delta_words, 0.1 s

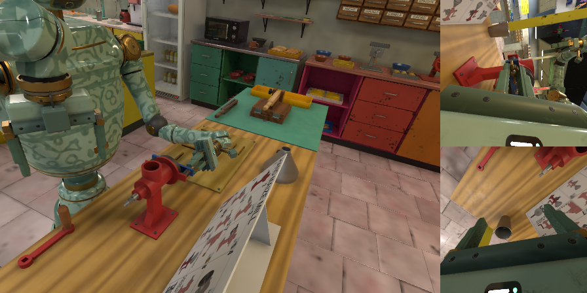R -251 282 380, 0 100 0, 82 0 57, 110. L -40 471 642, -42 -1 -91, -34 -93 17, 16. Base. Camera 622, 5 51 86, 99 -10 0

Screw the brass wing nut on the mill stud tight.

R right 0 L right 0 open 40 B500500500
